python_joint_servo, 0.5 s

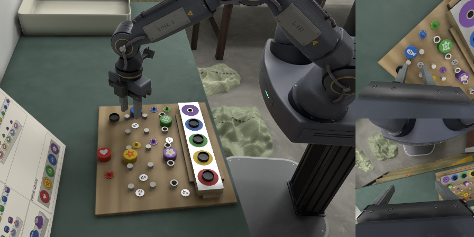R joints -14 6 28 107 -18 81 46, 312 -85 306, 0 0 -100, 0 100 0, 110. L joints -12 56 -16 71 -8 56 61, 589 183 55, -1 0 -100, -81 58 1, 37. Torso joints 528. Base. Camera 491 890 679, -4 -74 -67, -100 -2 7
right.servo_j([-0.238, 0.113, 0.481, 1.871, -0.317, 1.417, 0.811])
right.gripper.move(0.110)
left.servo_j([-0.205, 0.974, -0.286, 1.238, -0.139, 0.974, 1.070])
left.gripper.move(0.037)
torso.move(0.528)
base.move(0.000, 0.000, 0.000)

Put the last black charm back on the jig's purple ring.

right.servo_j([-0.238, 0.112, 0.481, 1.872, -0.316, 1.417, 0.811])
left.servo_j([-0.167, 1.112, -0.271, 0.956, -0.122, 1.105, 1.048])
